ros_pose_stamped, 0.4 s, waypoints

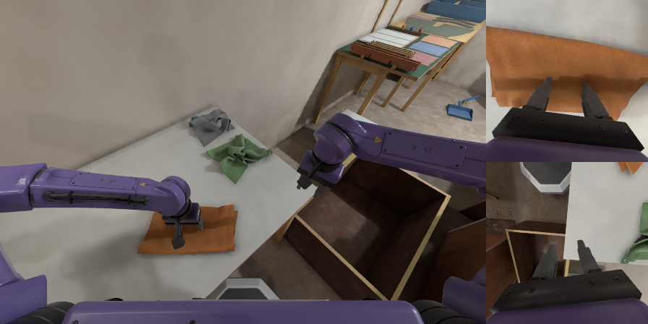R 396 -195 962, 0 1 -100, 56 83 0, 40. L 331 173 831, -1 0 -100, -1 100 0, 58. Base. Head 0 52. Camera 126 0 1428, 62 0 -78, 0 -100 0
right_pose: {position: {x: 0.3964, y: -0.1950, z: 0.9617}, orientation: {x: -0.292, y: -0.956, z: -0.003, w: 0.001}}
right_gripper: {position: 0.0404}
left_pose: {position: {x: 0.3305, y: 0.1734, z: 0.8314}, orientation: {x: 0.004, y: -1.000, z: -0.001, w: 0.003}}
left_gripper: {position: 0.0577}
base: {forward: 0.0000, left: 0.0000, turn_left: 0.000}
head: {pan: -0.001, tilt: 0.901}

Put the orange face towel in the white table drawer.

right_pose: {position: {x: 0.3965, y: -0.1949, z: 0.9617}, orientation: {x: -0.292, y: -0.956, z: -0.003, w: 0.001}}
left_pose: {position: {x: 0.3308, y: 0.1735, z: 0.8187}, orientation: {x: 0.004, y: -1.000, z: -0.001, w: 0.003}}
base: {forward: 0.0001, left: 0.0000, turn_left: 0.001}
head: {pan: 0.000, tilt: 0.901}
